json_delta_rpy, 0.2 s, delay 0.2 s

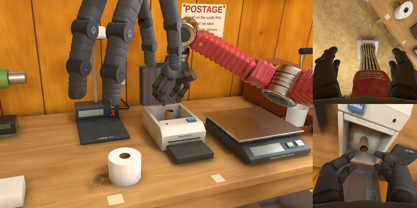R 613 -486 925, 23 -12 -97, 45 89 0, 46, tips 18 -31 147, 18 31 147, -18 31 147, -18 -31 147. L 428 70 1166, 0 0 -100, 0 -100 0, 126, tips 18 74 147, 18 -74 147, -18 -74 147, -18 74 147. Camera 282 330 1243, 39 -85 -36, -90 -43 3

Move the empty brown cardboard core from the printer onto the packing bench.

{"right": {"position": {"x": 2.6, "y": -2.5, "z": -19.2}, "grip": 0.23, "thumb": {"thumb_x": 0.0, "thumb_y": 7.5, "thumb_z": 0.0}, "index": {"index_x": 0.0, "index_y": -7.3, "index_z": 0.0}, "middle": {"middle_x": 0.0, "middle_y": -7.3, "middle_z": 0.0}, "ring": {"ring_x": 0.0, "ring_y": 7.3, "ring_z": 0.0}}}
